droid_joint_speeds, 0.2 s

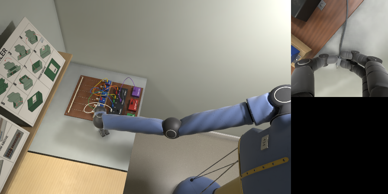R joints 52 -10 24 31 66 -63 158, 970 -245 1, 0 0 -100, -64 77 0, 5, tips 0 -16 158, 15 12 159, -15 12 159. Torso joints 936. Base. Camera 726 438 1557, -1 -56 -83, -98 -16 12

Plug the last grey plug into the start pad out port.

[0.00, -0.01, -0.02, 0.04, 0.07, -0.03, -0.06, 1.00, 0.000, 0.000, 0.000, 0.000, -0.009, -0.002, 0.000, -0.008, -0.002, 0.000, 0.000, 0.000, 0.00]
